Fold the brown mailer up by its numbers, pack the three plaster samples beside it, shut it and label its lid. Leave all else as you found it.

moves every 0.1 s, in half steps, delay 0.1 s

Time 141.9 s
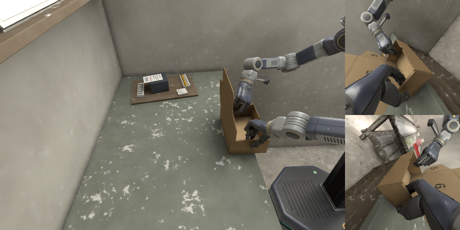C540 R566671454454589498497496400014t515532624i524561626m506561625r490539559l478539559e650645519 L566665395458591503497502400021t515471624i524436625m506436625r490460567l478461559e629590312

Rt500501500r500503512 L496526500t500496500i500504500m500504500
L496520500i500502500m500501500
Rr499503513 Lt501489496i499506498m500506497r500500498l501500499
Ri500499500 Lt500499500i500501500m500501500r500500499l501500501
Rm501498500r499503513 Lt501493498i499504499m500504499r500500498l501500499
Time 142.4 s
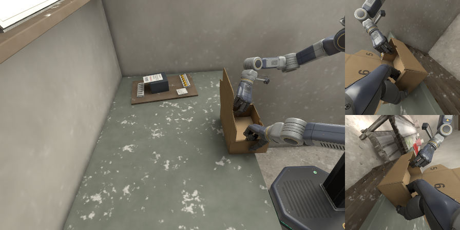C540 R566671455454589497498496400015t515532624i524562626m506562626r490539561l478539559e650646519 L566670395458591502497502400008t515464624i524442625m506441625r490460566l478461559e628593313

Rr499504514 Lt502486495i499507497m499507497r500500497l500500498
Rr499504514 Lt502482493i498509497m499509496l501500497
Ri499498499m500497499r499503514 L494504499t502485494i499508497m499508496r500500497
Ri500499500m499499500 L492504499r500500497l501499498
Rm499499499 L490504497t501486495l500500498
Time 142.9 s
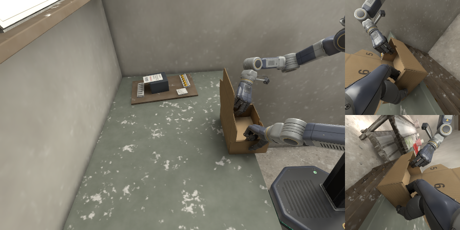C540 R566671454454589497498496400014t515532624i524561625m507561626r489541564l478539559e650645519 L566670395458591503497502400004t515462623i523443625m506443625r490460563l479461556e628593313

Rr500502513 Lr500500497l500500498
Ri500500499 Ll500500498
Lt501487496i498507498m500507497r500499497l500499498
Rr500502513 Lt501488496l500499498
R498540498t500503499i500499500r500500505 Lr500499498
